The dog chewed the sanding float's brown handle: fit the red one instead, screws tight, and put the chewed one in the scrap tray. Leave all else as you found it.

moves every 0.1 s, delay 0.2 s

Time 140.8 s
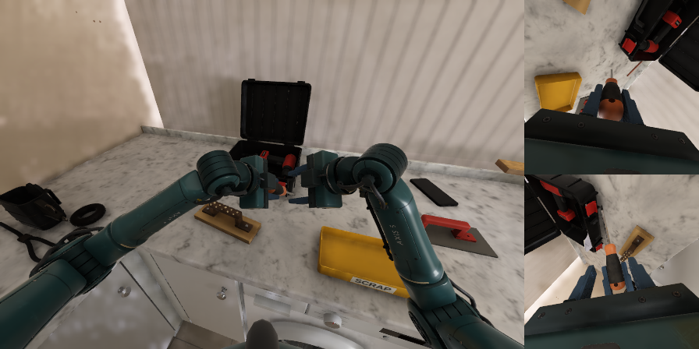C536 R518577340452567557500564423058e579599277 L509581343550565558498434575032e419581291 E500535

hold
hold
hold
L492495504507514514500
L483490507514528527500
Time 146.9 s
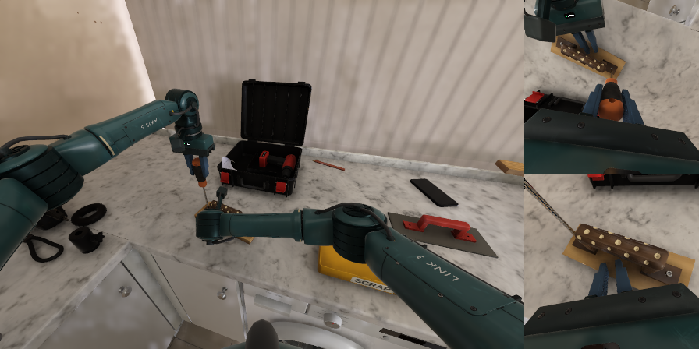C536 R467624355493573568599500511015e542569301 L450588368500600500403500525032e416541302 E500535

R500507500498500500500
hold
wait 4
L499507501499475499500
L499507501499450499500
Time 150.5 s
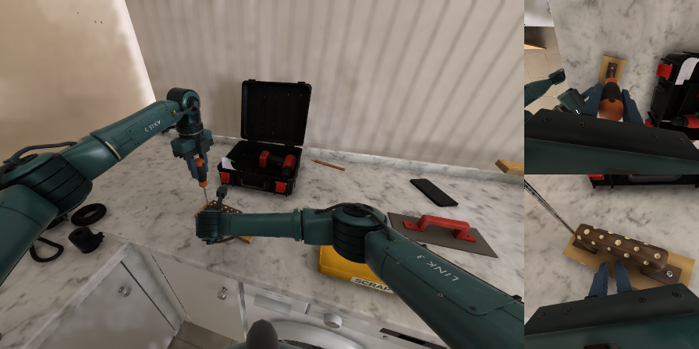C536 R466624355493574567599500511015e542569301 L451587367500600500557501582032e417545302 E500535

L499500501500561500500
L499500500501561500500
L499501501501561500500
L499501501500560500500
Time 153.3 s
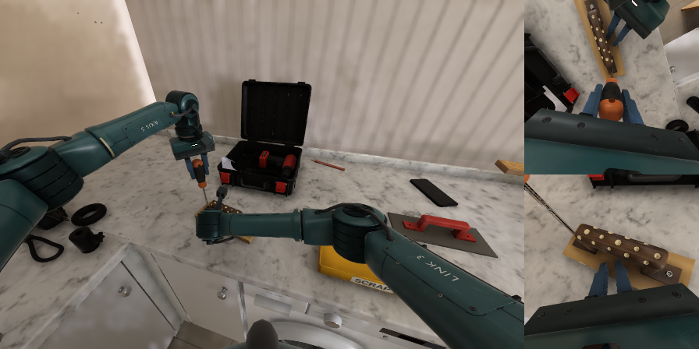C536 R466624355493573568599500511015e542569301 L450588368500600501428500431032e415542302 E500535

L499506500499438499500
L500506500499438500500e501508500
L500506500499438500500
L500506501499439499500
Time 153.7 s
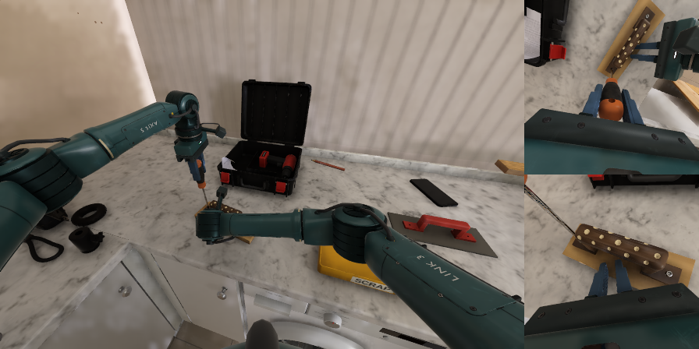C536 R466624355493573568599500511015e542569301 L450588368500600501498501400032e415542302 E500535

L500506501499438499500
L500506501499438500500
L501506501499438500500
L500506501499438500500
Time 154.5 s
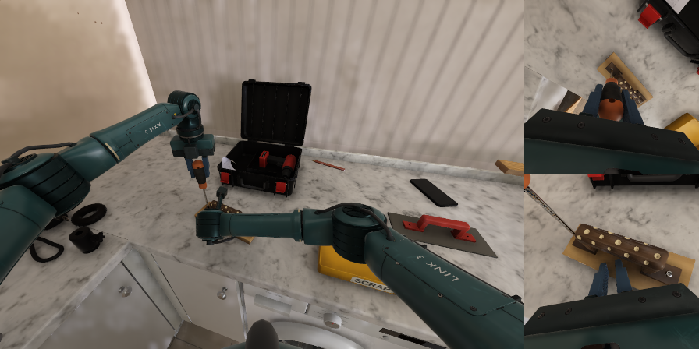C536 R466625355492573568599500511015e542569301 L451588368499600500598501520032e416545302 E500535

L500506502499439500500
L500506501499439500500
L499505501499442499500
L499501501499463499500
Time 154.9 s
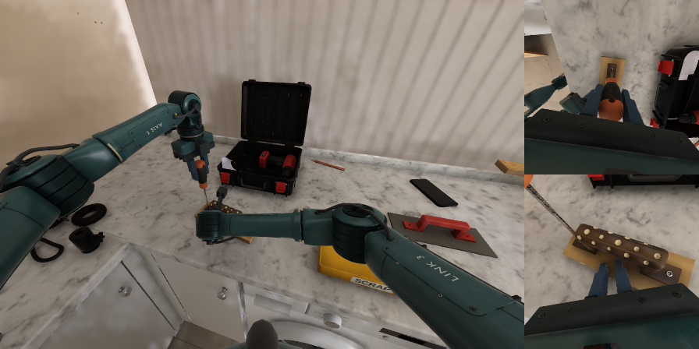C536 R466625355492573568599500511015e542569301 L451588368499600500535501594032e417546303 E500535

L500496501499490499500
L500495500500522500500
L500496500500547500500
L499499500500558500500
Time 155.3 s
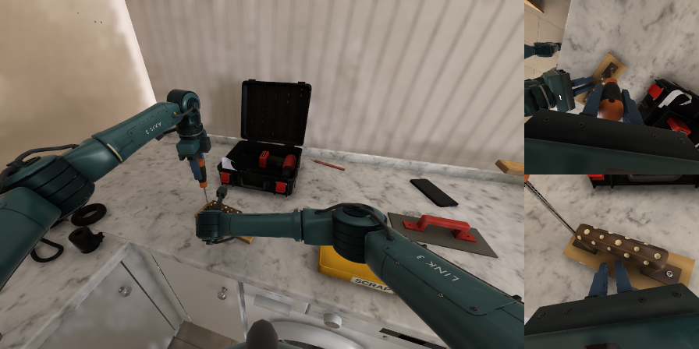C536 R466625355493574567599500511015e542569301 L451587368500600499510501600032e418546302 E500535

L500500501500559500500
L499500500501560500500
L499501500501561500500
L499501501500561499500
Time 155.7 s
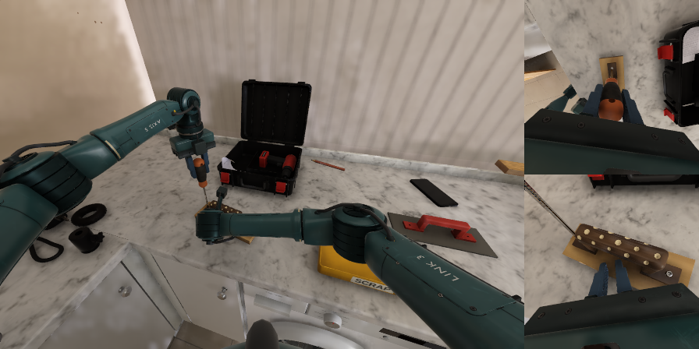C536 R466625355493574567599500511015e542569301 L451587367499600499581501559032e417544302 E500535

L499501501500561500500
L499500501500561500500
L499500500500560500500
L499500501500560500500
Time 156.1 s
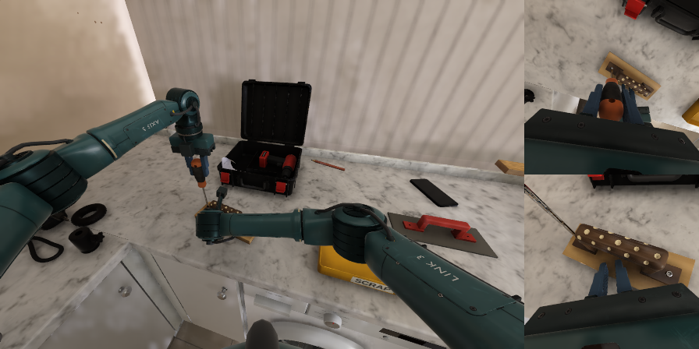C536 R466625355493574567599500511015e542569301 L450587367499600500596501473032e416543302 E500535

L499501501501560500500
L499501502500560499500
L499501502500560500500
L499500502500560500500
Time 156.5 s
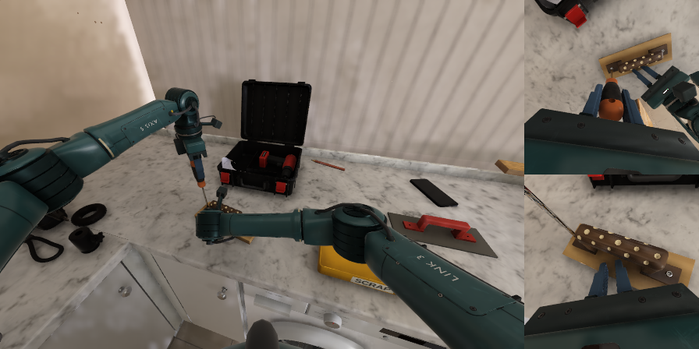C536 R466625355493573567599500511015e542569301 L450587367500600501529501404032e415542302 E500535

L499500501500561500500
L500501501500560500500
L500501502500560500500
L500500502500560500500
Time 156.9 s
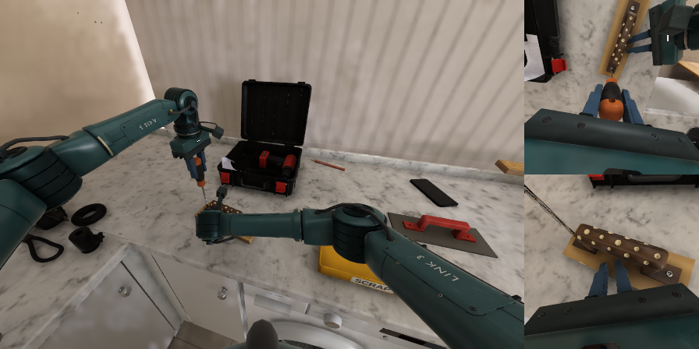C536 R466625355493573567599500511015e542569301 L450587368500600500453500412032e415541302 E500535

L500500502501561500500
L501501501501560500500
L500502501500557500500
L500506501500535500500
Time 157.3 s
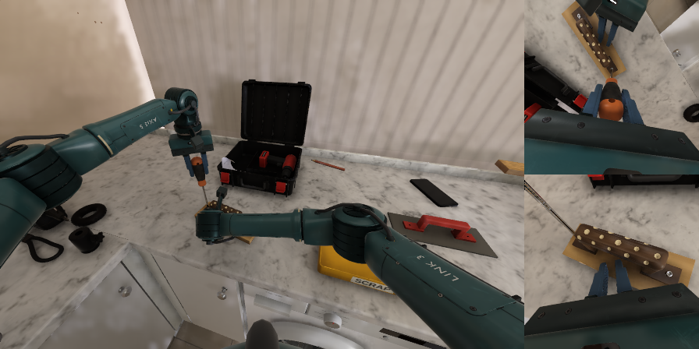C536 R466625355493573567599500511015e542569301 L450587368500600501402501482032e415541302 E500535

L500510501
L500509501500502500500
hold
L500507501499500500500
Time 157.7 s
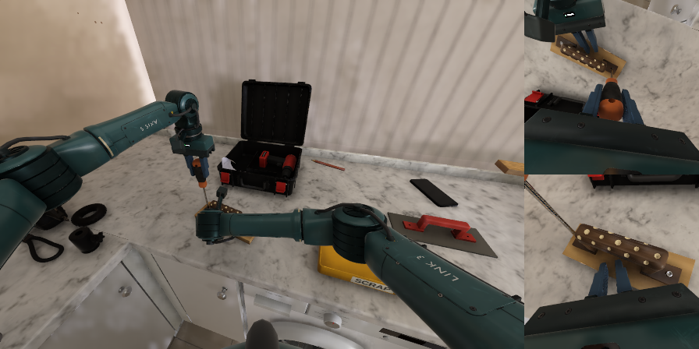C536 R466625355493573567599500511015e542569301 L450588368501600501403500524032e415541302 E500535

hold
hold
L499507501499475499500
L499506501499450499500
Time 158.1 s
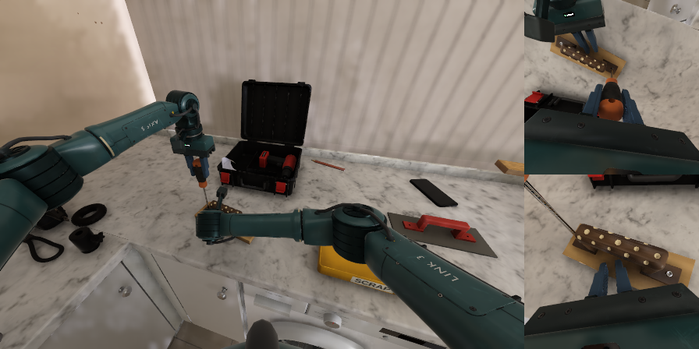C536 R466625355492573568599500511015e542569301 L450588368500600501403500525032e416541302 E500535

L499505500500440500500
L499505500500438500500
L499505500499438499500
L499505501499438499500
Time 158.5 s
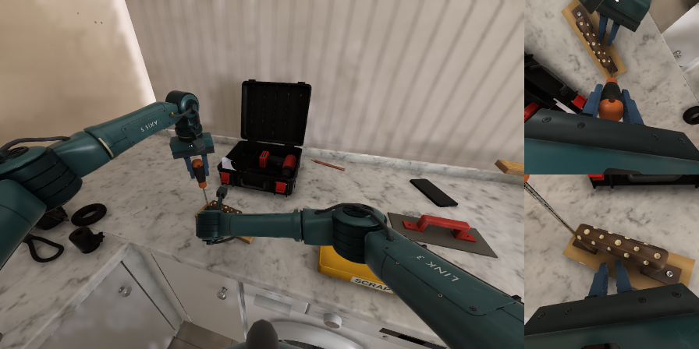C536 R466625355492573568599500511015e542569301 L450588368500600501414501448032e415542302 E500535

L500505500499438500500e501507500
L500505500499438500500
L500505500499439500500
L500505500499440499500
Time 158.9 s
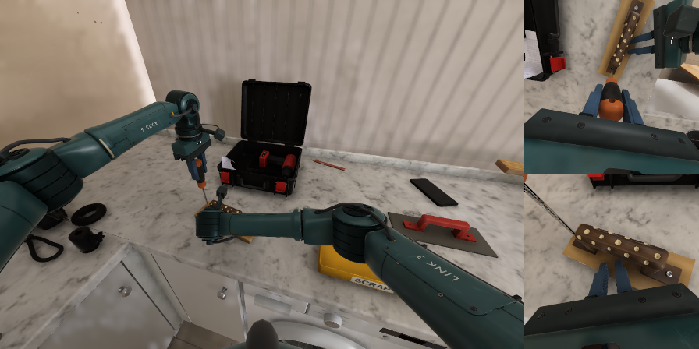C536 R466624355492573568599500511015e542569301 L450588368499600501477501403032e415542302 E500535

L500505500499438499500
L500505501499439500500
L501505501499439500500
L501505501499439500500
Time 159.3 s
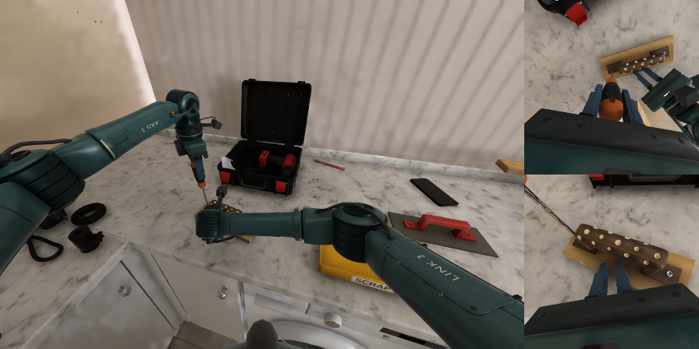C536 R466624355493573568599500511015e542569301 L450587368499600501569501428032e416543302 E500535

L500505501499439500500
L500505501499438499500
L500505501499438499500
L500506501499439500500
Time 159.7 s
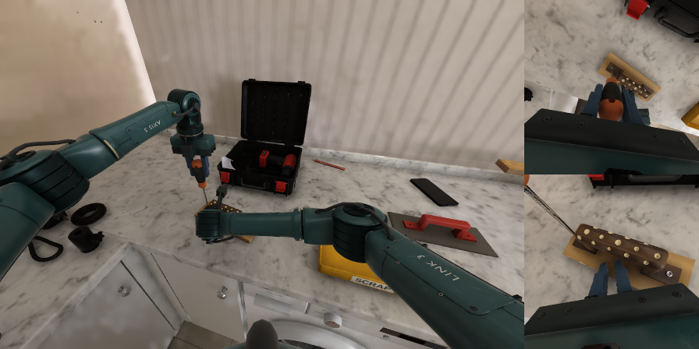C536 R466624355493573568599500511015e542569301 L451587368499600500600501498032e417543302 E500535

L500506501499439500500
L500505501499439500500
L500505501499438499500e501508500
L500505501499442499500e502509501
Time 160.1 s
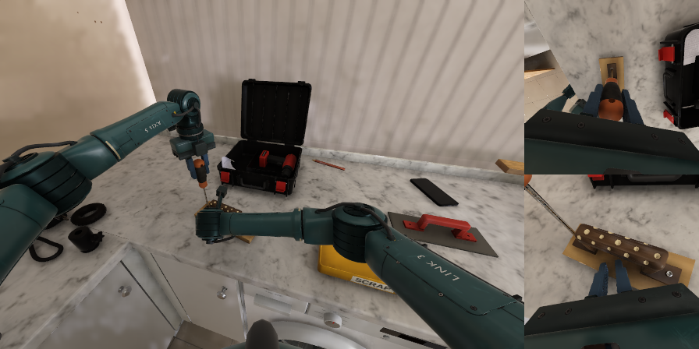C536 R466624355492573568599500511015e542569301 L451587368499600500564501577032e417544303 E500535

L500500501499463500500
L500496501499490500500
L500494501500522499500
L500496500500547499500
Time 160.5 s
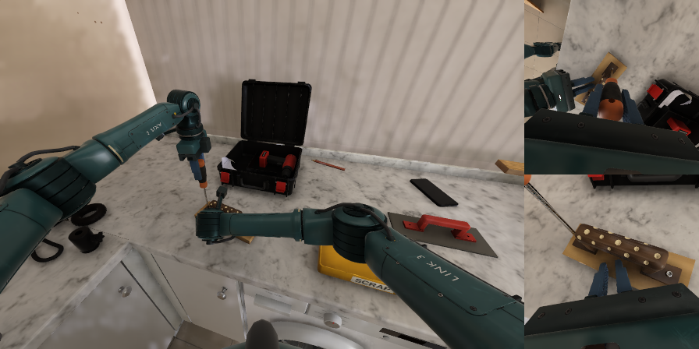C536 R466624355493573567599500511015e542569301 L451587368500600499505501600032e418546302 E500535

L500499500500558500500
L500500500500560500500
L499501500501560500500
L499501500501560500500
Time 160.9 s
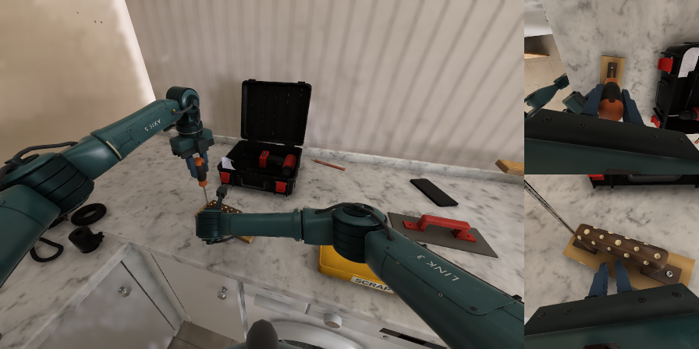C536 R466624355493573567599500511015e542569301 L451586368500600499566501575032e418545303 E500535

L499501501500560500500
L499500501500560500500
L499500501501561500500
L498501501501560500500
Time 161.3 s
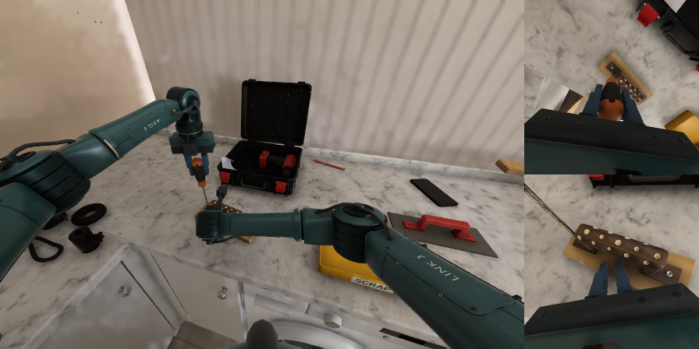C536 R466624355493573567599500511015e542569301 L451586367499600499599501484032e417543302 E500535

L499501501500561500500
L499500501500560500500
L499500501500561500500
L499501501500560500500
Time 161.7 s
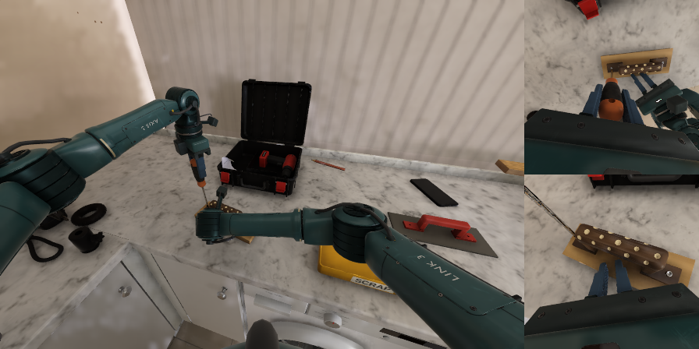C536 R466624355493573567599500511015e542569301 L450586367499600501550501413032e415542302 E500535

L499501502500560500500
L499500502500560500500
L500500502500560500500
L500501502500561500500
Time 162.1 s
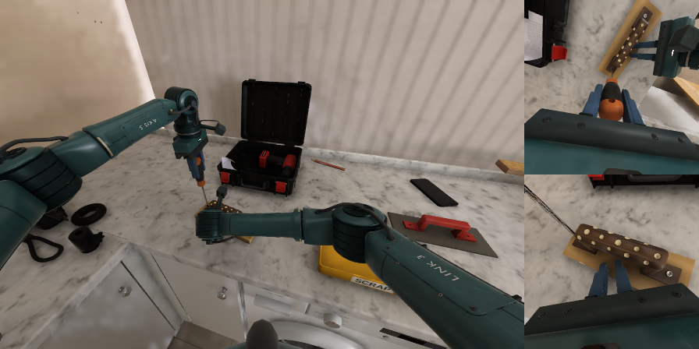C536 R466624355493573567599500511015e542569301 L450586367500600501474501403032e415542302 E500535

L500501502500560500500
L500500502500560500500
L501500501500561500500
L501502501501557500500
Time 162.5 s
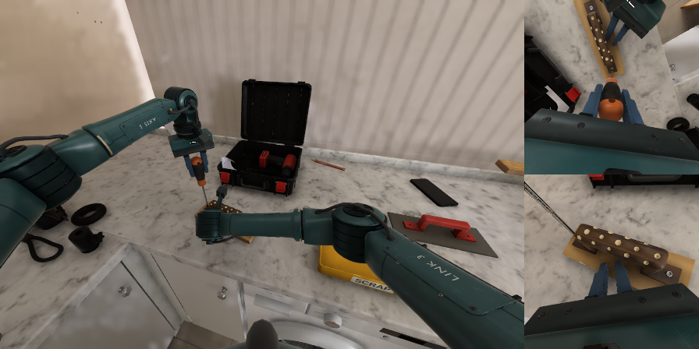C536 R466624355493573567599500511015e542569301 L450586368501600501404501471032e415541302 E500535

L500507501500536500500
L499511501500513500500
L500508501
hold
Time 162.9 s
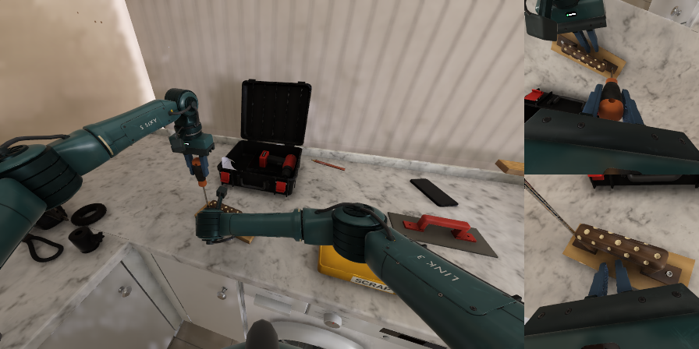C536 R466624355493573567599500511015e542569301 L450588368501600500403501525032e415541302 E500535

hold
L500506501499475500500
L499506501499450500500
L499505501500439499500
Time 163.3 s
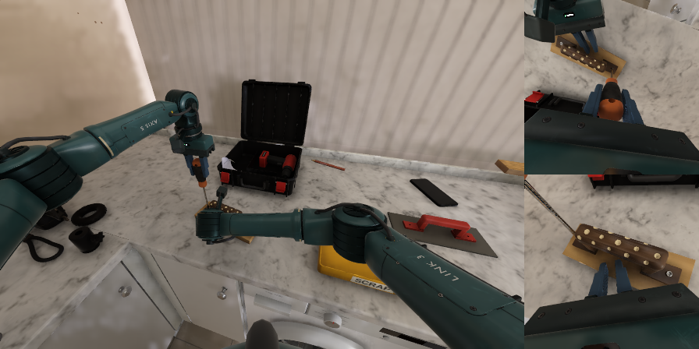C536 R466624355492573568599500511015e542569301 L450588368500600501401500512032e415541302 E500535

L499505500500439499500
L499505500499438500500
L499505500499438500500
L500505500499439500500
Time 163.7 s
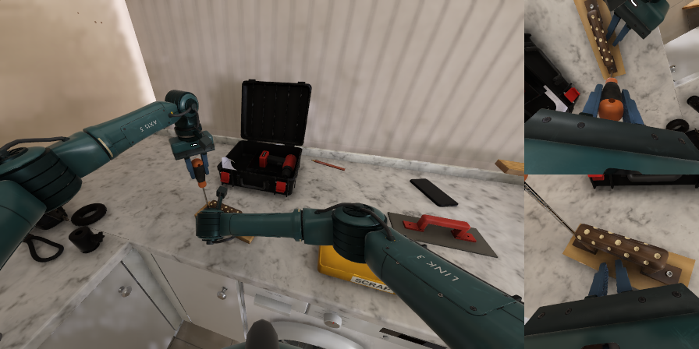C536 R466624355493573568599500511015e542569301 L450588368500600501421501439032e415542302 E500535

L500505500499438500500
L500505500499438500500
L500505500499438499500
L500505500499439499500e502508501
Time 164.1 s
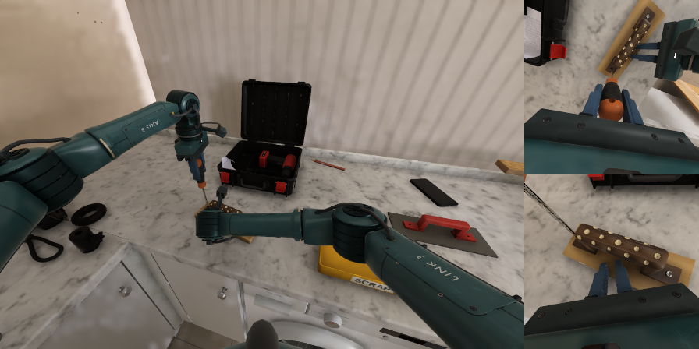C536 R466624355492573568599500511015e542569301 L450588368499600501510501401032e415542302 E500535

L500505501499438500500
L501505501499439500500
L500505501499439500500
L500505501500439500500
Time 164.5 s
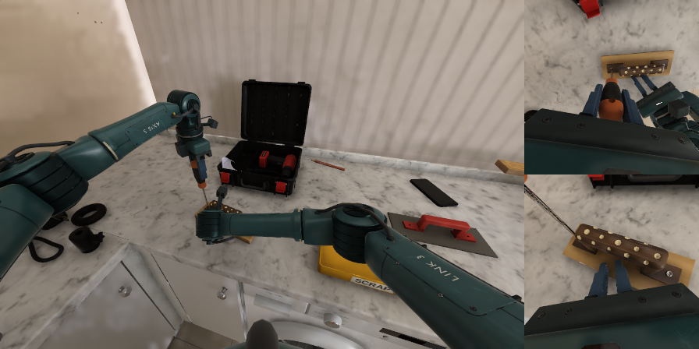C536 R466624355492573567599500511015e542569301 L450588368499600500577501436032e416544302 E500535

L500505501500438499500
L500505501499439499500
L500505501499439500500
L500505501499438500500
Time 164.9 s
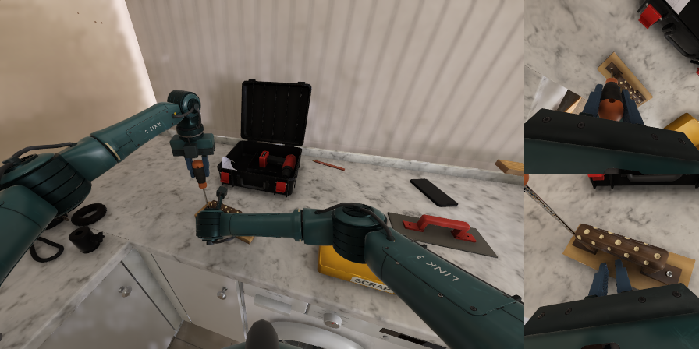C536 R466624355492573568599500511015e542569301 L451588368499600500598501520032e417545302 E500535

L500505501499438500500
L500505501499438499500
L500504501499443499500
L500500501499463499500
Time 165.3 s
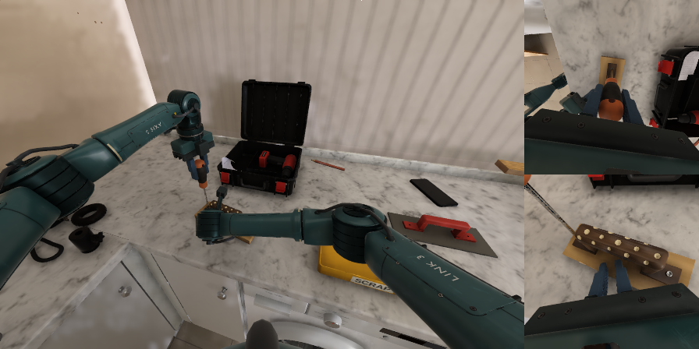C536 R466624355492573568599500511015e542569301 L451588368499600500545501589032e417546303 E500535

L500495501499489500500
L500494500499522500500
L500496500500547500500
L500500500501558499500
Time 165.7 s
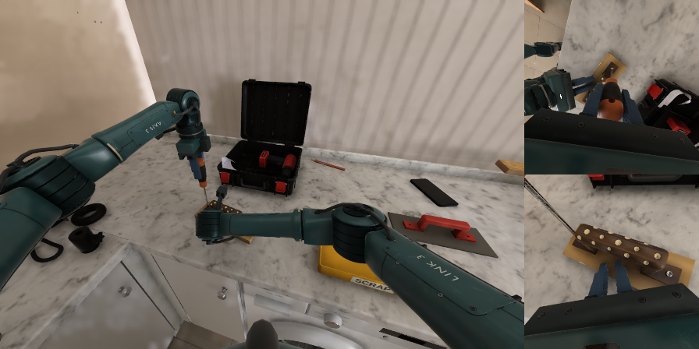C536 R466624355493573567599500511015e542569301 L451586368500600499510501600032e418546302 E500535

L499500501501560500500
L499500500500560500500
L499500500500560500500
L499501501500561500500
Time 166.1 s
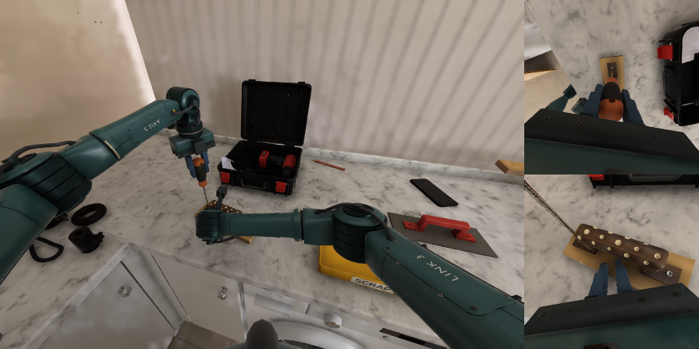C536 R466624355493573567599500511015e542569301 L451586367499600500581501559032e417544302 E500535

L499501501501561500500
L499501501501560500500
L499500501500560500500
L499500501500560500500
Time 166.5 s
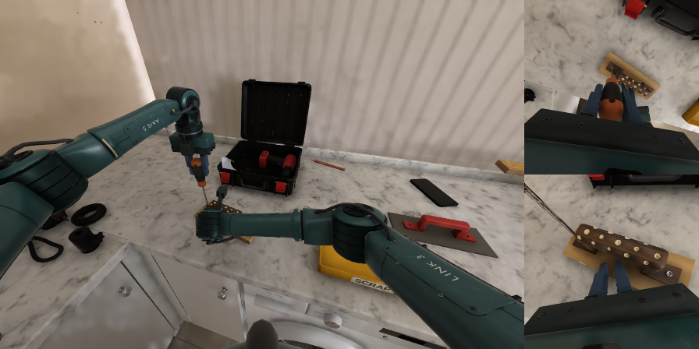C536 R466624355493573567599500511015e542569301 L450586367499600500596501473032e416543302 E500535

L499500501500561500500
L499501501500560500500
L499501502500561500500
L499501502500560500500
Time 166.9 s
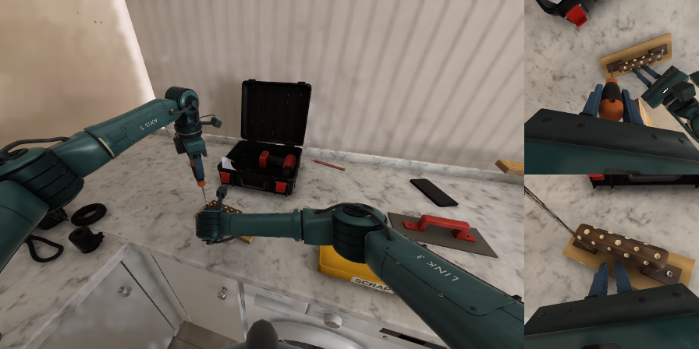C536 R466624355493573567599500511015e542569301 L450586367499600501539501408032e415542302 E500535

L499500502500561500500
L500500501500560500500
L500500501500560500500
L500501502500561500500
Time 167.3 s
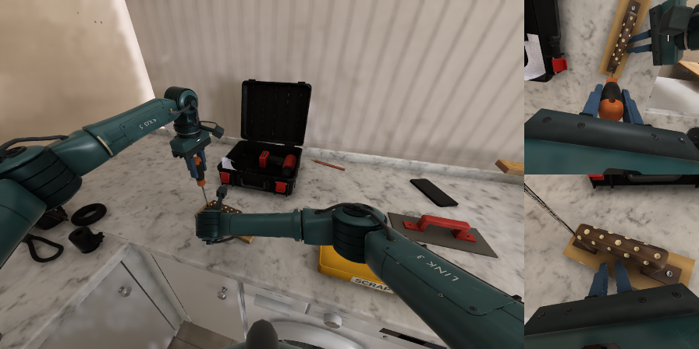C536 R466624355493573567599500511015e542569301 L450586368500600501453501412032e415541302 E500535

L500501502500560500500
L501500502500561500500
L501501501500557500500
L500507501500535500500
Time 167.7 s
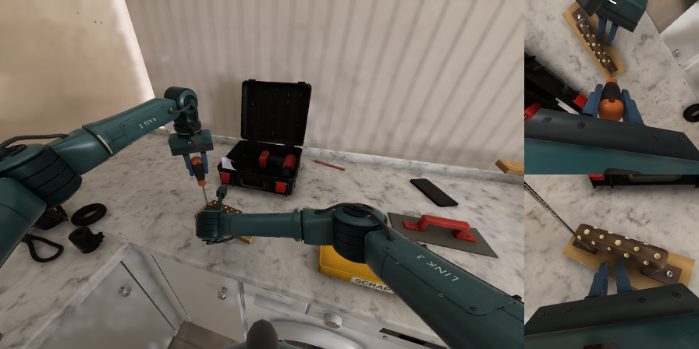C536 R466624355493573567599500511015e542569301 L450586368501600500400501493032e416540302 E500535

L500511501500513500500
L499509501
hold
hold
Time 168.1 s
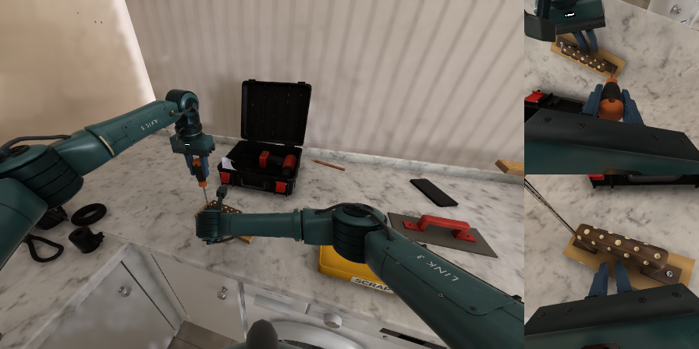C536 R466625355492573567599500511015e542569301 L450588368500600500403500525032e416541302 E500535

L499506501500475500500
L499506501499450500500
L499505501499440499500
L499505500500439500500
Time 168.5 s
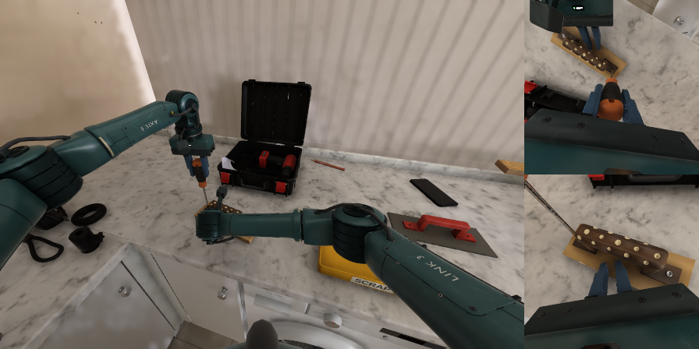C536 R466624355492573568599500511015e542569301 L450588368500600501400500501032e415541302 E500535

L499505500500438500500
L499505500499438500500
L499505500499438499500e500508500
L500505500499438500500
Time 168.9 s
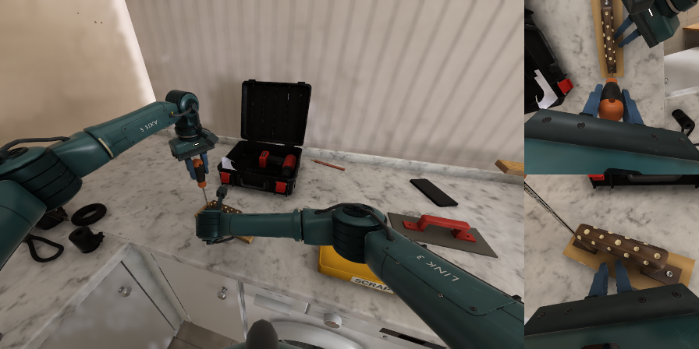C536 R466624355492573568599500511015e542569301 L450588368500600501437501423032e415542302 E500535

L500505500499439500500
L500505500499439500500
L500505500499439500500
L501505501499438500500
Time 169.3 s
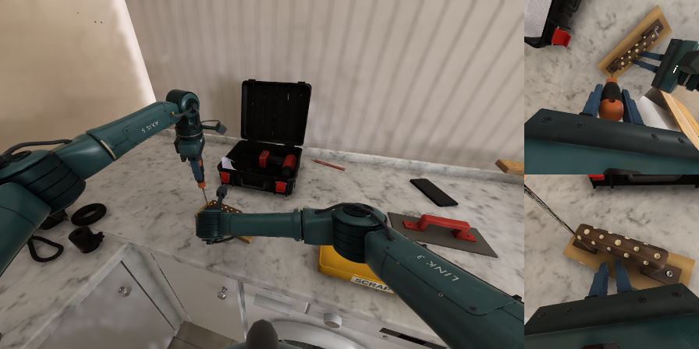C536 R466624355492573568599500511015e542569301 L450588368499600501520501402032e415543302 E500535

L500505501499438500500
L500505501499439500500
L500505501500439500500
L500505501500438500500
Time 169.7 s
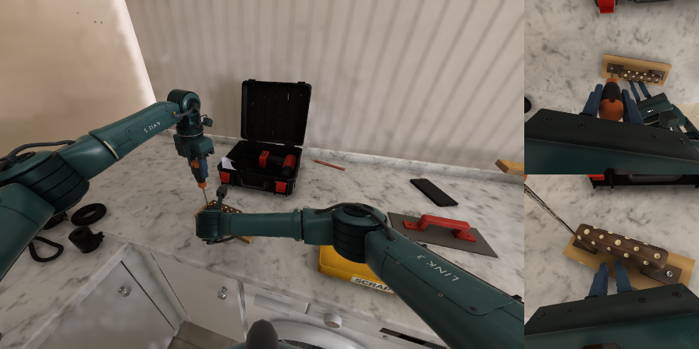C536 R466624355492573568599500511015e542569301 L450588368499600500594501465032e417544302 E500535

L500505501499438500500
L500505501499439500500
L500505501499439500500
L500505501499439499500
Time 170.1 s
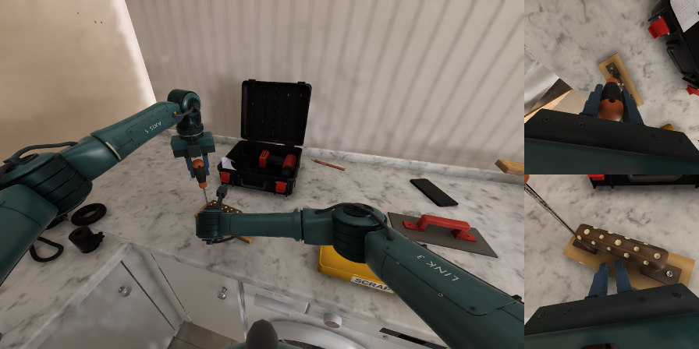C536 R466624355492573568599500511015e542569301 L451588368499600500591501542032e417545302 E500535

L500505501499438499500
L500504501499443500500
L500500501499464500500
L500495501499490499500
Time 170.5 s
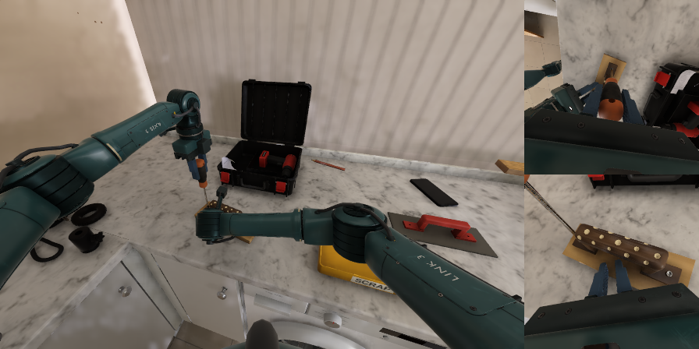C536 R466624355493573568599500511015e542569301 L451587368500600500524500597032e417546303 E500535

L500494500500521499500
L500496500500547500500
L499499500500558500500
L500500500500560500500
